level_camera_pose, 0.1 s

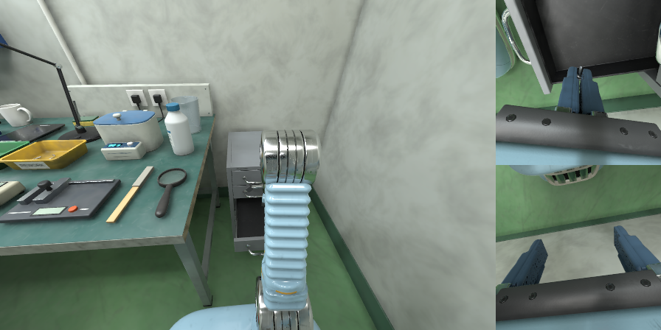R 338 221 -41, 0 100 0, -7 0 100, 94. L 91 598 486, 0 100 1, 27 -1 96, 7. Camera 1081, 0 58 81, 100 0 0
R584555240500600500493500600094 L523649371500600501527499596007

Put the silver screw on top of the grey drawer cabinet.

L521636376501600501510499599000
